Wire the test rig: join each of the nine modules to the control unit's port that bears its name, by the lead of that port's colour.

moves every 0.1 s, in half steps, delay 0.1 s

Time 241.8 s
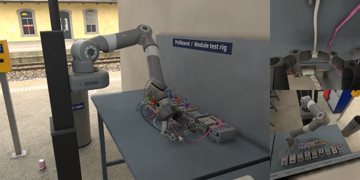C517 R550630483534581452588491547011t500480656i530615665m500515659r470607670e511512592

Rt500511495i500492505m500479487r500492504
Rt500508497i500492505m500484491r500494503
Ri500492505
R500498502t500508496i500491504r500497501
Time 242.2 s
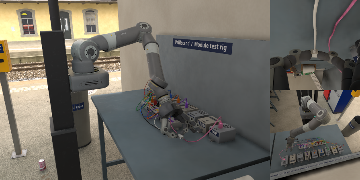C517 R550628483533581451588492546011t500480656i530605671m500515660r470597675e511510592

R500484504496492506500e492492508
R496468508494482514500i500494503e486476510
R494452512490474522500t500510495m500483490
R492442512488468528500t500512494m500480487
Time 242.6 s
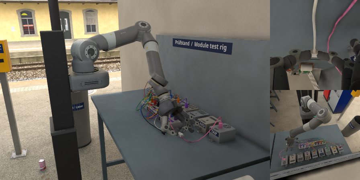C517 R550624484533581452585497553012t500480657i530596675m500515660r470594677e509507593

R494438514486462530500t500514492m500476484
R494438514484460532500t500516491m500474482e464442507
R494440516484460534500t500518490m500471479e462446509
R496442516484460532500t500519488m500468476
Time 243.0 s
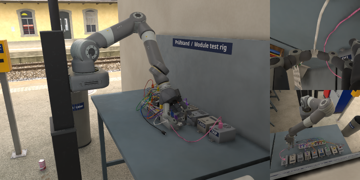C517 R548611487528583451565521573011t500480656i530594677m500515660r470594676e502494595

R500444518482460532500
R504448520482462532500
R508450524482462532500
R508454524482462532500
